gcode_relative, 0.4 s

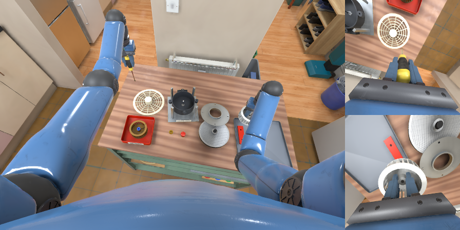R 495 -422 138, 0 0 -100, 43 90 0, 21. L 738 214 290, 0 0 -100, 1 100 0, 27. Base. Head -1 61. Camera 97 -2 873, 49 -1 -87, -2 -100 0

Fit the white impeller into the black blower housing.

T1 G91 G1 X31.7 Y80.8 Z29.1 A0.0 B0.0 C9.1 S15.9
T2 G91 G1 X0.0 Y0.0 Z0.0 A0.0 B0.0 C0.0 S0.3
